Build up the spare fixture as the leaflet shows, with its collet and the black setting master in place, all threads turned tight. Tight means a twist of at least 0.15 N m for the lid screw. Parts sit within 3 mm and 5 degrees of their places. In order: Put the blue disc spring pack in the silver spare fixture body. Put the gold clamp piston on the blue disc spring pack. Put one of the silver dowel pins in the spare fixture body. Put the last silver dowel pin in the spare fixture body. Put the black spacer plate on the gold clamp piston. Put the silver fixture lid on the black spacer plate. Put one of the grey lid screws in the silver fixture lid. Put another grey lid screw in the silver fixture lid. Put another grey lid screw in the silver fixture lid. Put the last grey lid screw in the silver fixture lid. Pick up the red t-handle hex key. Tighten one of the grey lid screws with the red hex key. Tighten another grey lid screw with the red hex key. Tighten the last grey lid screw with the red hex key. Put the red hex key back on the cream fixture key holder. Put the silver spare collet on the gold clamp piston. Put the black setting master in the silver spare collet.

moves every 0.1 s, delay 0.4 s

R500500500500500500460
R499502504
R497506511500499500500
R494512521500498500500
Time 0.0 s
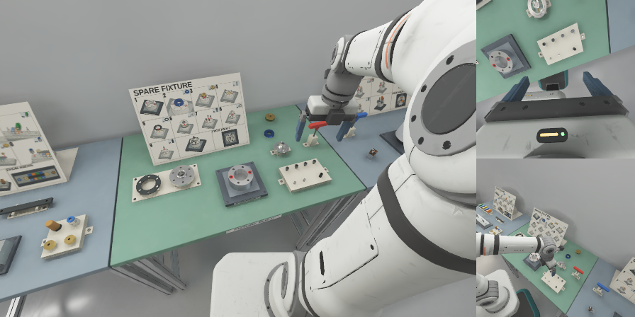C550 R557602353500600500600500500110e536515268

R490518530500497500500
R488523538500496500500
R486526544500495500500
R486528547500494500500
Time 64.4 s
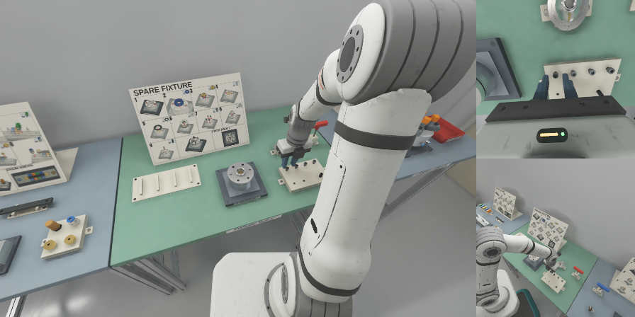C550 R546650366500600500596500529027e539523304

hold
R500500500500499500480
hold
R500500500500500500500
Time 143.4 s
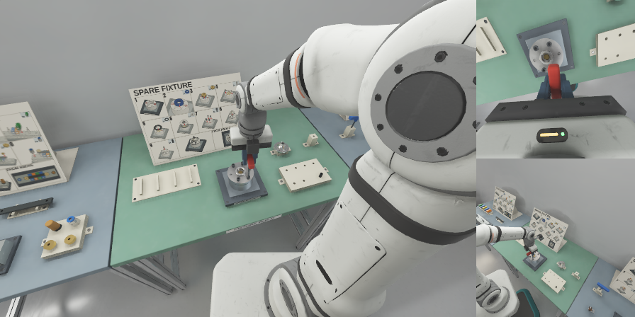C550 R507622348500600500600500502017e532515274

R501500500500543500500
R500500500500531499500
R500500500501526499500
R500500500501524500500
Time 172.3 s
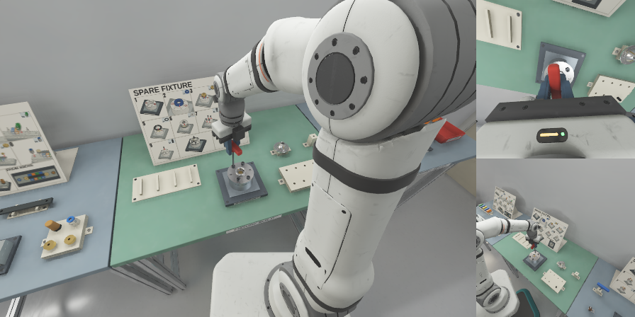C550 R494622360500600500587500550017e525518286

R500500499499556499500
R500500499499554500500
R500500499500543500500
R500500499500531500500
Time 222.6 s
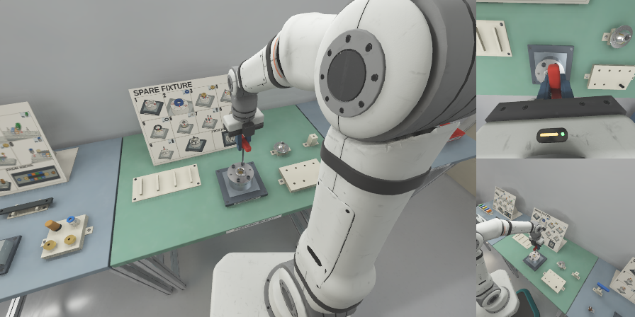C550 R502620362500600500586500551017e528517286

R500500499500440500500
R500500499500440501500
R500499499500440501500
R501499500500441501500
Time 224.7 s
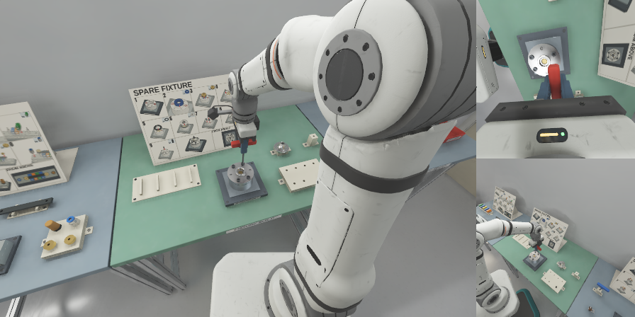C550 R502622362500600500488500599017e527517286

R501499500499560499500
R501500500499560500500
R501500500500560500500
R501500500500560499500
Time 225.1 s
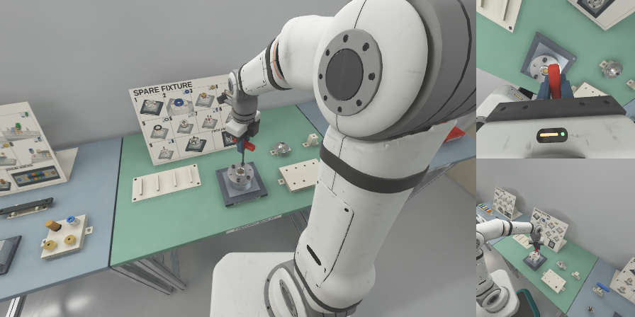C550 R502622362500600500569500572017e528517286

R501500500499560499500
R501500499500560500500
R501500499500560500500
R501500499500560500500
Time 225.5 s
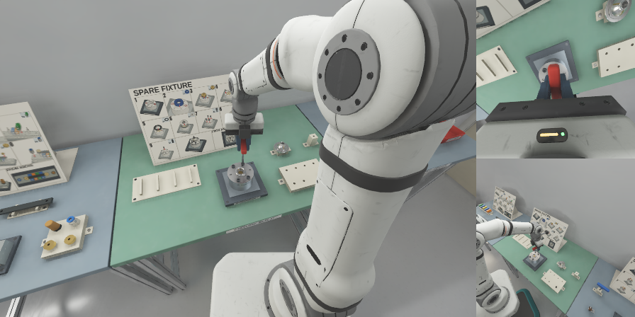C550 R503622363500600500600500493017e527517287

R501500499500560500500
R500499499500560499500
R500499499500560499500
R500500499500560499500
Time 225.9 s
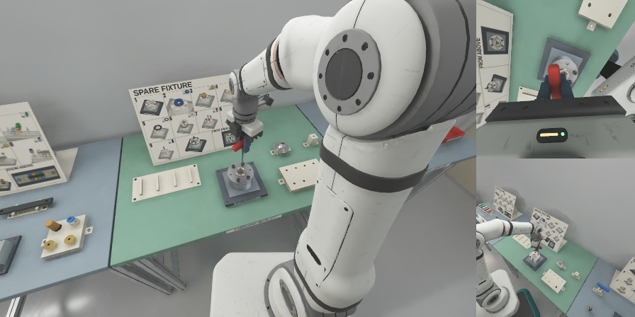C550 R503622363500600500557500418017e528517287

R500500499500560499500
R500499499500556499500
R500496499500536499500
R500493499501509500500
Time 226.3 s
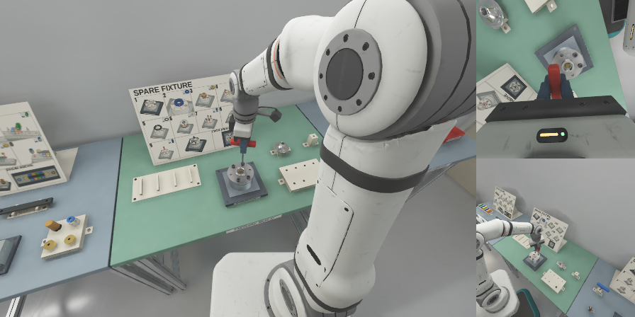C550 R503622362500600500473500404017e528517286

R501494500501477500500
R501498501500453500500
R500500501499442500500
R500500501500440501500
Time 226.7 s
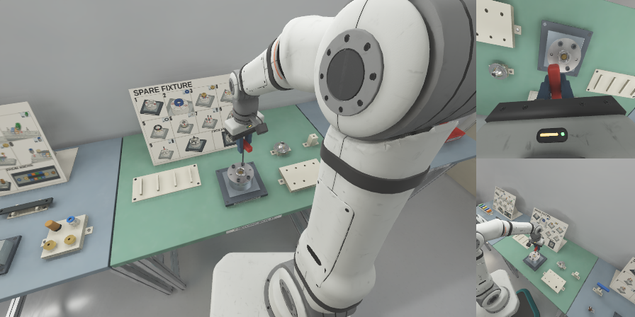C550 R503622362500600499415500448017e528517286

R500499501500440501500
R500499501500440500500
R500500501500440500500
R499500501500440501500
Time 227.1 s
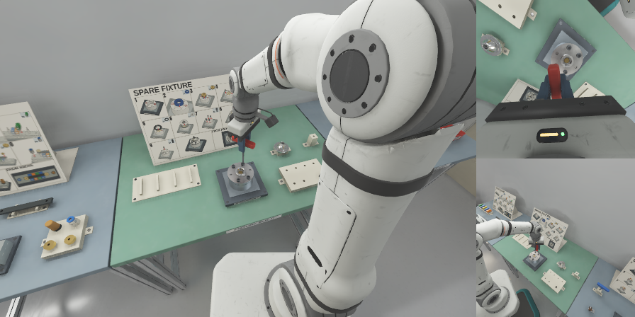C550 R503621362500600500455500411017e528517285

R499500501500440501500
R499500500500439500500
R499500500500439500500
R499499500500440500500
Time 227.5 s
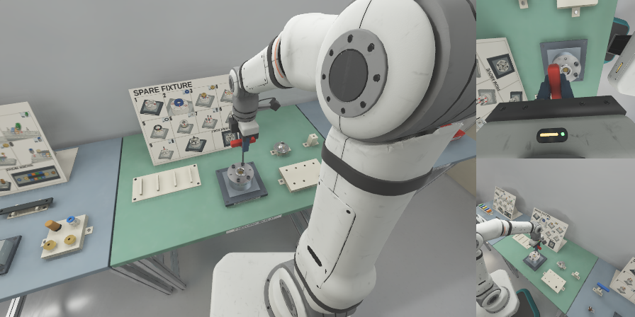C550 R503621362500600500541500409017e528517286

R499499500500440500500
R499499499500439500500
R500500499500439501500
R500500499500440501500
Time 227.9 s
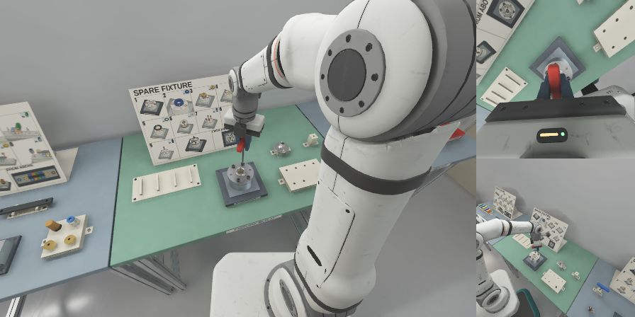C550 R503621363500600500597500475017e528517286

R500500499500440500500
R499499499500439500500
R500500499500439500500
R501500499500440500500
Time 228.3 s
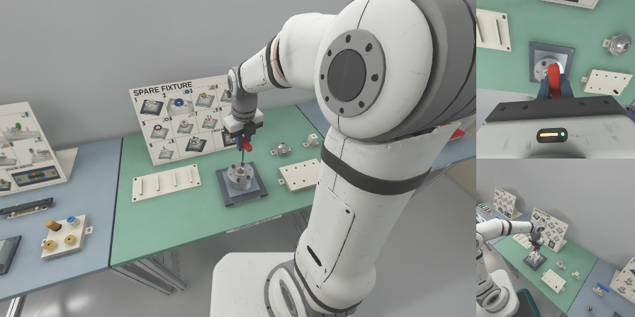C550 R502621362500600500580500560017e528517286

R501500499500440501500
R500499499500440501500
R500499500500441500500
R501500499500447500500
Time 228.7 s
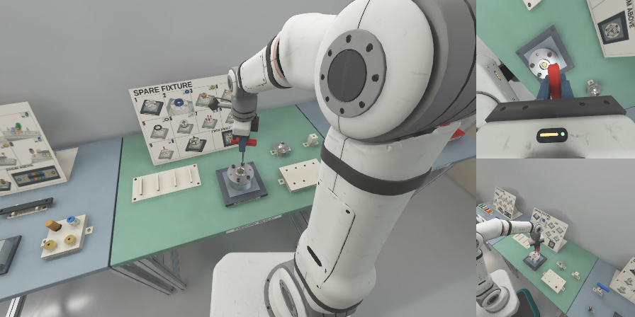C550 R502621362500600500504500600017e528517286

R501503500500467501500
R501505500
R500504500500498500500
hold
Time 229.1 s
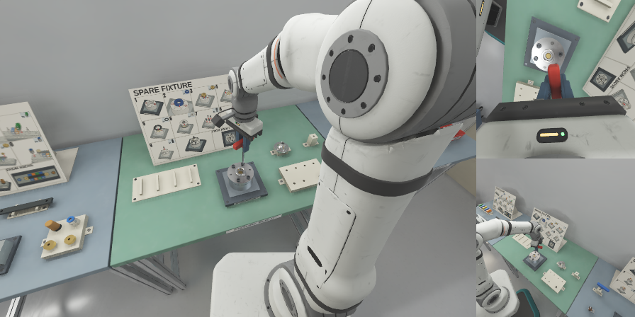C550 R502621362500600500425500567017e528517285

hold
hold
R500500500500523499500
R500500500500546499500
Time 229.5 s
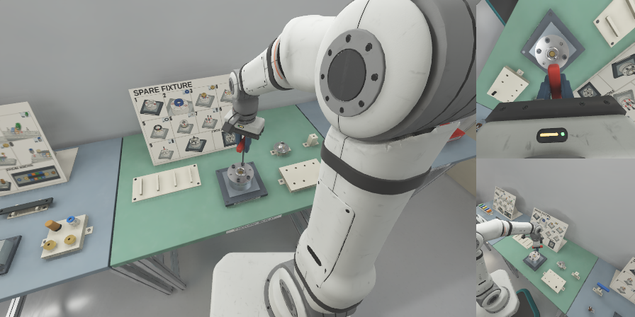C550 R503622362499600500409500542017e528517286

R500500500500555499500
R500500500500555499500
R500500500500555499500
R500500500500556499500
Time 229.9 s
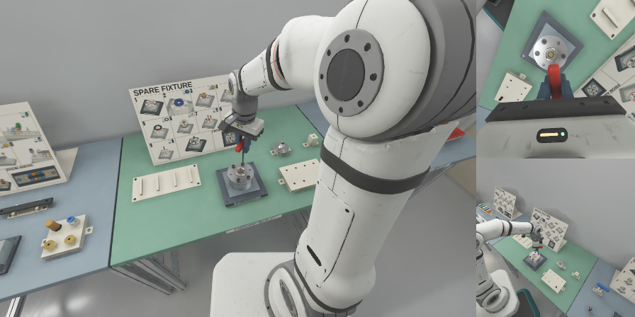C550 R502622362500600500421500561017e528517286

R501500501499556500500
R501500501499556500500
R501500500499556499500
R501500500500555499500
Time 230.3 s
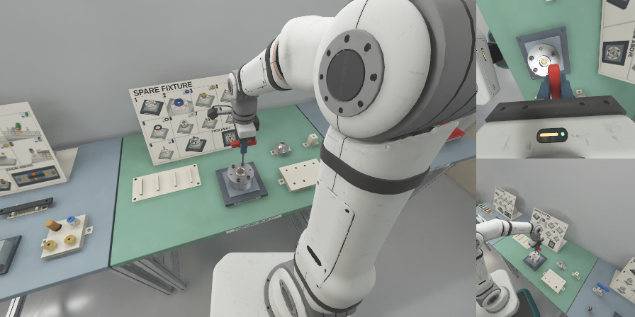C550 R502622362500600501490499600017e528517286

R501500500500555499500
R501500500499556500500
R501500500499556500500
R501500500499556500500
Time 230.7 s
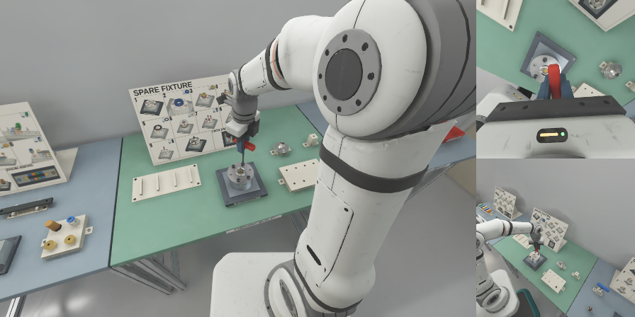C550 R502622362500600500567500575017e528517286

R501500499500556499500
R501500499500555499500
R501500499500555500500
R501500499499554500500
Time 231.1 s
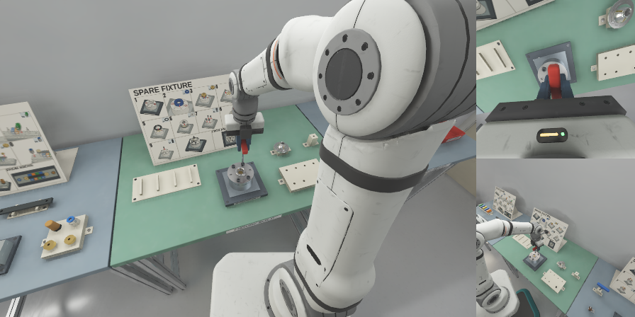C550 R503622363500600500600500502017e528517286

R501500499499543500500
R500500499500531500500
R500500499500525500500
R500500499499524500500
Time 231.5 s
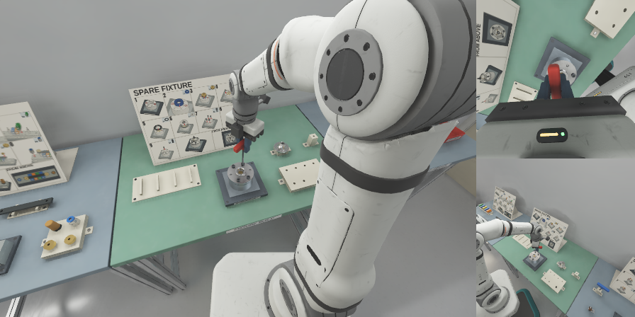C550 R503622362500600501570501428017e528517286

R500500499499524500500
R500500499500525500500
R500500499500525500500
R500500499499524500500
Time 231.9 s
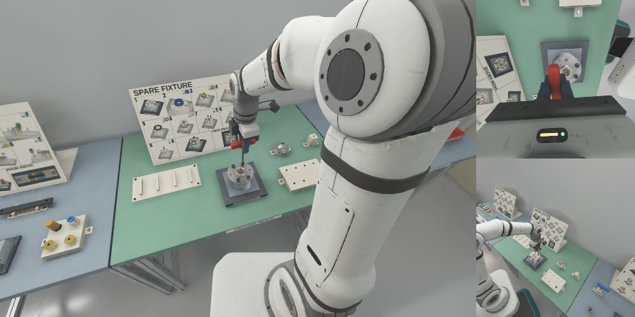C550 R503622362500600500530500405017e528517286

R500500500500499500500
hold
hold
hold
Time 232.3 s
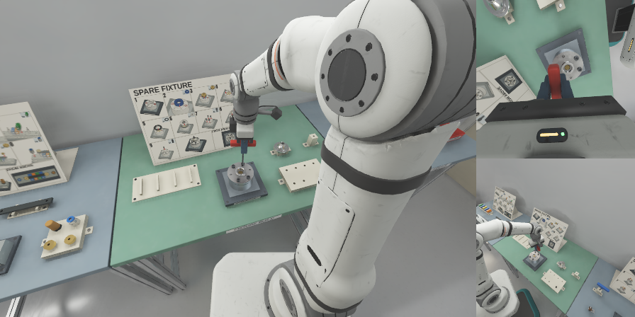C550 R503622362500600500495500400017e528517286

hold
R500491500
R502482501
R511474505500499500500
R522472512500498500500
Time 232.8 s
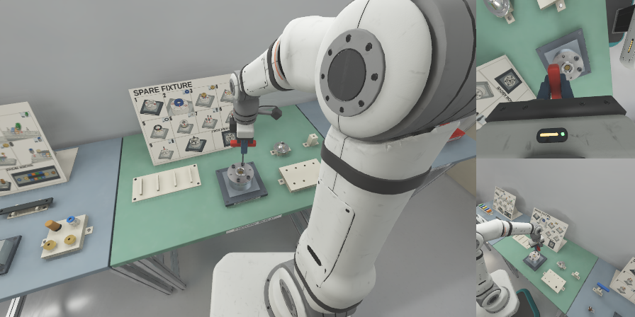C550 R503623362500600501500501400017e528517286

R535480520500497500500
R544491526500496500500
R549500529500495499500
R550503529500494499500
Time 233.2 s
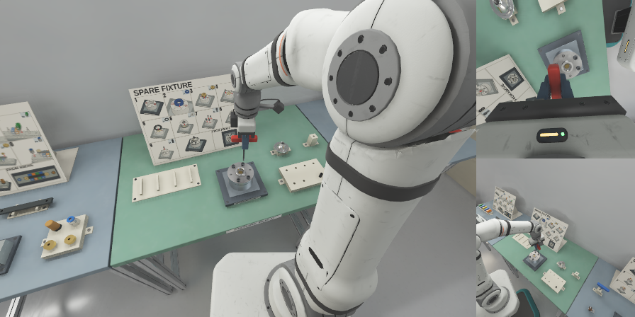C550 R505616363500600501500501400017e529517283

R550504529500493499500
R550504529500493499500
R550504529501493499500
R550504529501493499500
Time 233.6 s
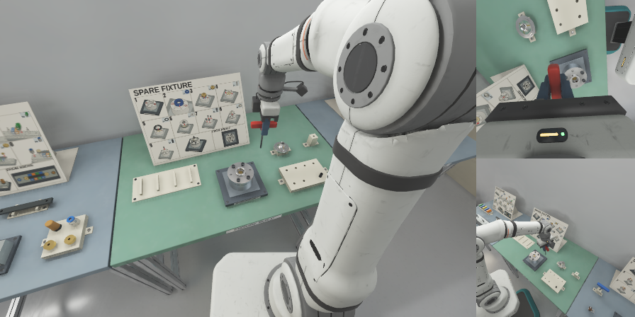C550 R522611373499600500506500400017e532517288

R550504528500494499500
R549505529500494499500
R549506529501494499500
R548507528501495499500
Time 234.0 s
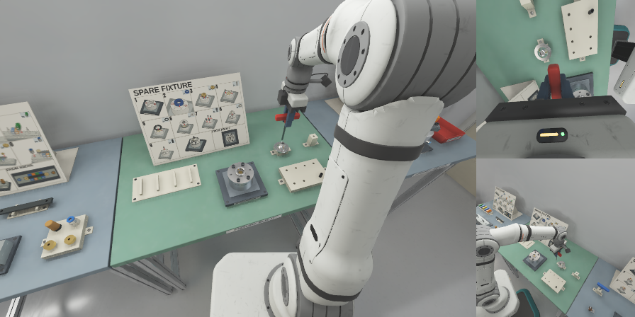C550 R543612385500600500516500401017e537521299

R544511525500496500500
R537517522500497500500
R525522514
R513522507
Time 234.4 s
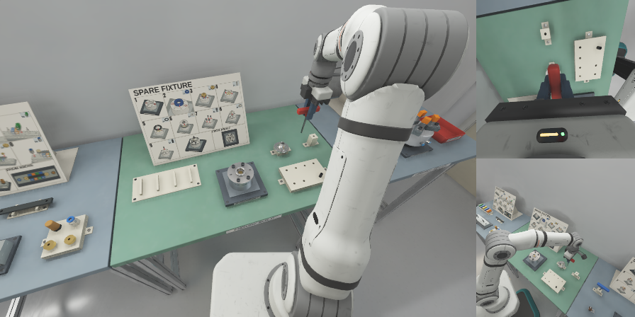C550 R564614397500600500525500403017e545527311

R504516502
R501509501
R499504500
hold
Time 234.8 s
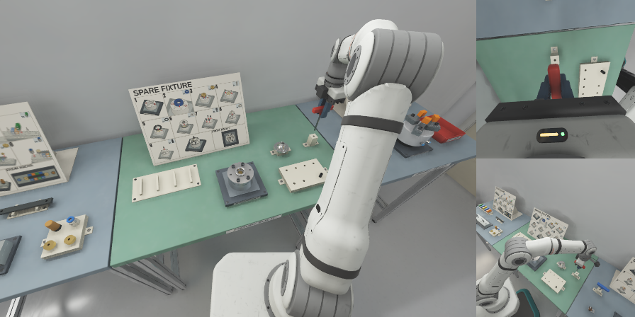C550 R580621406500600500529500404017e553535322

hold
hold
R500501499
R500503499
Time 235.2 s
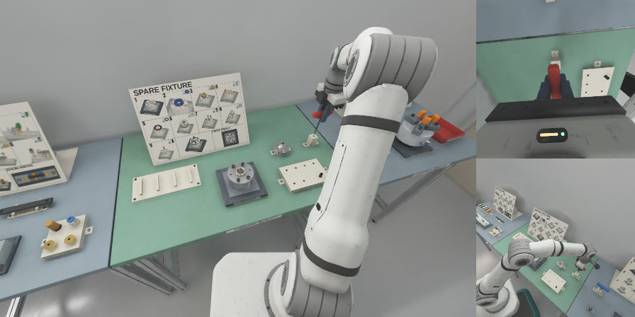C550 R581626407501600500529500404017e554537324

R500505499
R500506499
R500505499
R500505500
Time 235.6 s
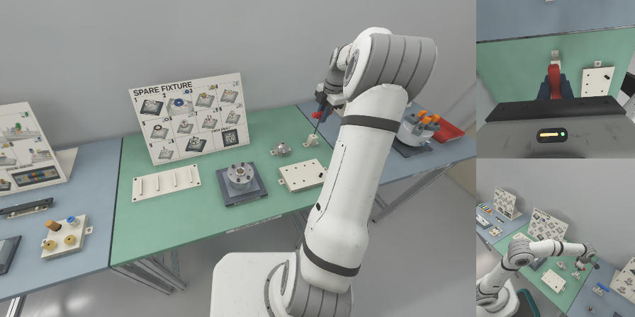C550 R581626407501600500529500404017e554537324

R500505500
R500506500
R500505500
R500505500
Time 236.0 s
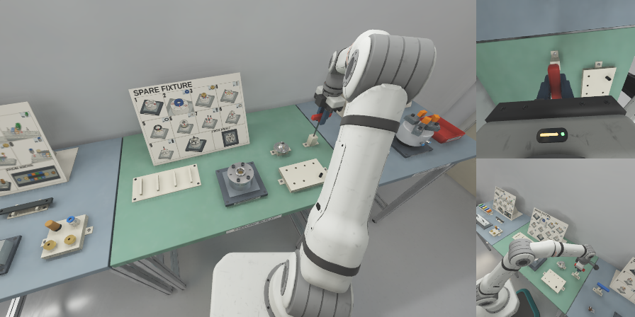C550 R581629407501600500529500404017e554537324

R500505500
R500505499
R500505499
R500506500
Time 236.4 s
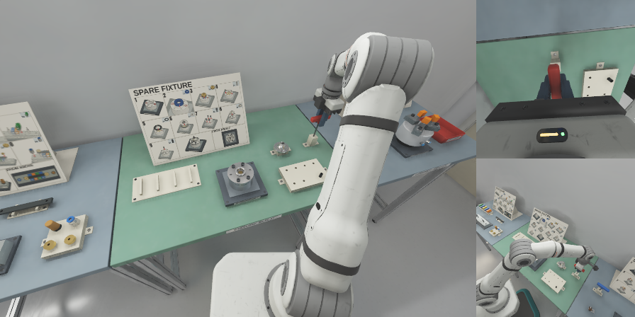C550 R581631407501600500529500404017e554538325

R500506500
R500505500
R500505500
R500505500
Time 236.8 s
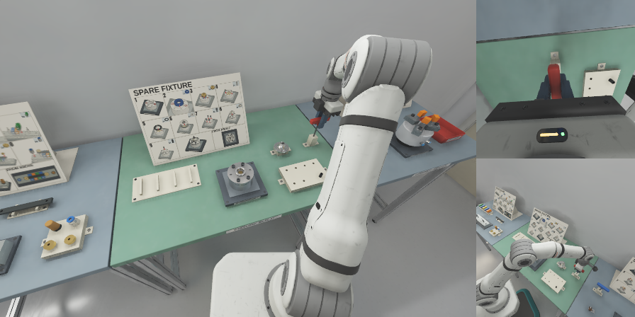C550 R581634407501600500529500404017e555538326

R500505500
R500505500
R500505499
R500505499
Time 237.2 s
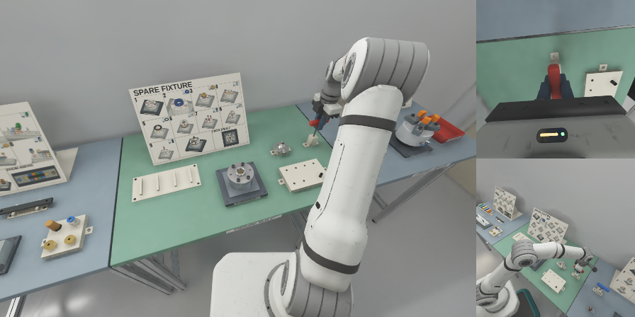C550 R581636407501600500529500404017e555539327

R500504500
R500502500
hold
hold
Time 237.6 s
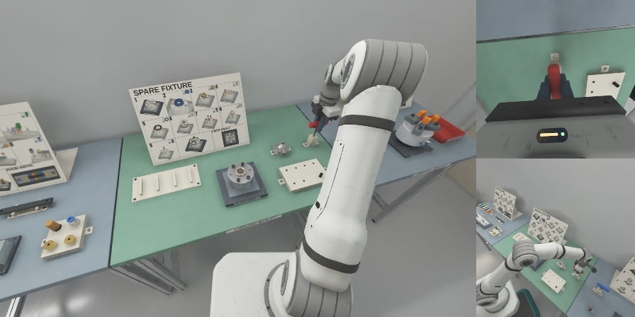C550 R581639407501600500529500404017e555540327

R500500500500500500517
hold
hold
hold
hold
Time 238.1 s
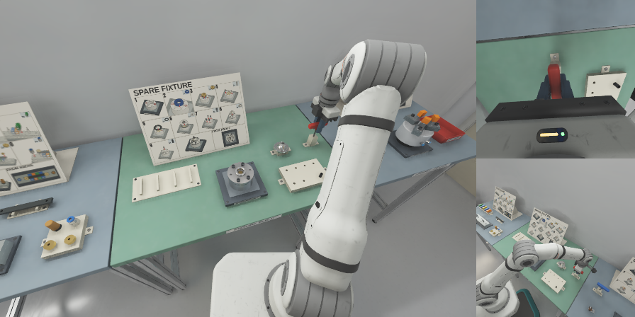C550 R581640407501600500529500404017e555540328

hold
hold
hold
hold
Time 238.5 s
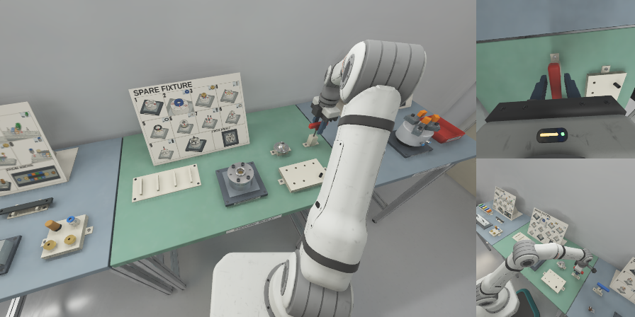C550 R581640407501600500529500404034e555540328

hold
R500491500
R500481500
R499468499
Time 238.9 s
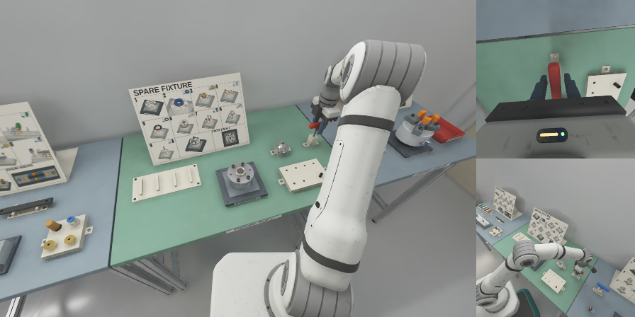C550 R581640407501600500529500404034e555540328

R498461498500499500500
R494466494500492500500
R490476490500485500500
R487489487500481500500
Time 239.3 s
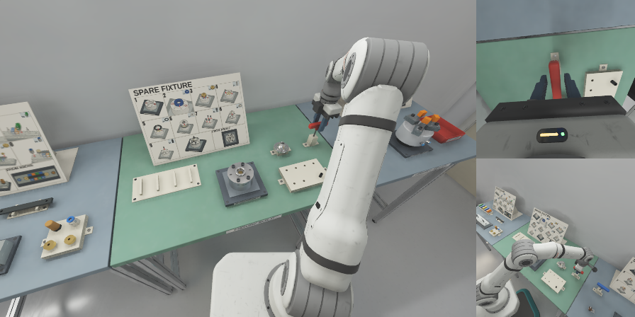C550 R581634407501600500529500404034e555539327

R487498486500480500540
R487504488500480500540
R487506489500481500540
R488507490500481500539
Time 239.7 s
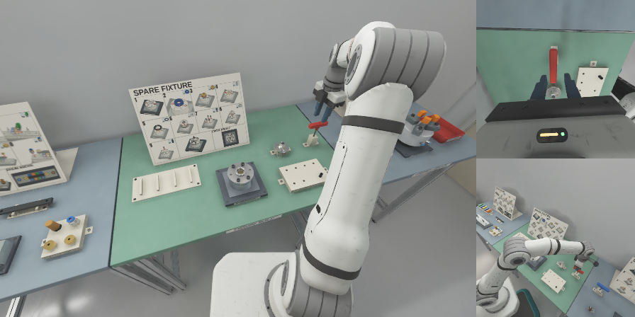C550 R578622404501600501543500410034e552534321

R489506490500480501500
R489506492500480501500
R488507493499481500500
R487507494499481500500
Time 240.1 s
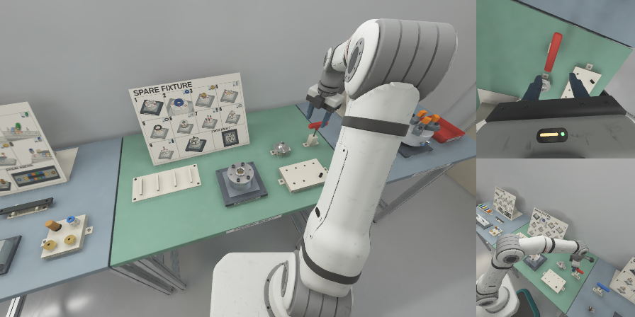C550 R572624399501600501567500426060e549530316

R487507495500481500500
R487506496500481500500
R486506497500481500500
R485507499500480500500
